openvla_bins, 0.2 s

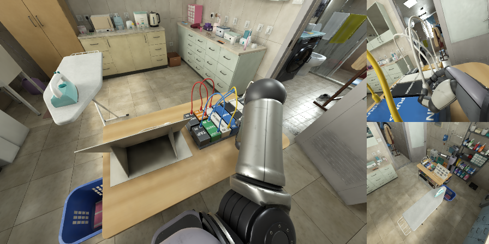R 324 -14 710, -22 -47 85, 97 -20 14, 2, tips 15 28 90, 15 48 92, 5 38 53, -8 36 47. Base. Head -28 48. Camera 1384, 0 -67 -74

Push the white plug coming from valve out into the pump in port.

128 130 131 129 127 129 0 128 128 128 128 128 128 128 128 128 128 128 128 128 128 128 128 128
